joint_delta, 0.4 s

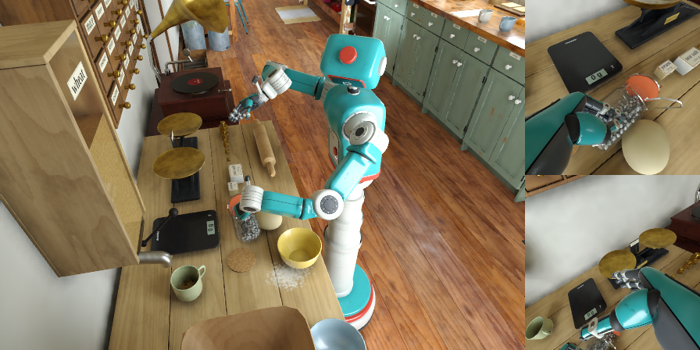R joints 106 34 -72 120 -124 94 -18, 387 -25 350, 57 67 -48, 59 -74 -32, 63, tips 10 -8 81, 14 69 82, 3 70 83, -8 70 80, -19 69 68. L joints 51 33 -28 73 73 -88 30, 396 130 116, -47 -56 -68, -86 13 49, 0, tips 9 -34 79, 16 -34 83, 2 -32 82, -8 -32 81, -18 -34 72. Torso joints 373. Camera 446 901 890, -10 -76 -64, -98 17 -5

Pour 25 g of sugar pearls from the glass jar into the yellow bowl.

L536484462488456485507563t498559491i501447488m500445489r499446490l497452484
